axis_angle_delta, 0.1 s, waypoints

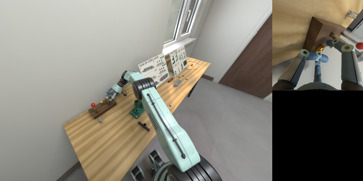R 634 33 40, 0 75 -67, 0 67 75, 46, tips 0 21 115, 31 18 147, -31 18 147. Base. Head -35 42. Camera 52 162 640, 60 -43 -67, -58 -82 0

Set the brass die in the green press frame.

position: 0.0 0.0 0.0; rotation: -0.96 0.05 0.26 0.5; gripper: 4.5; thumb: 0.0 0.0 0.4; index: 0.1 0.0 0.1; middle: -0.1 0.0 0.1
base: 0.1 0.0 0.0
head: 0.9 0.0
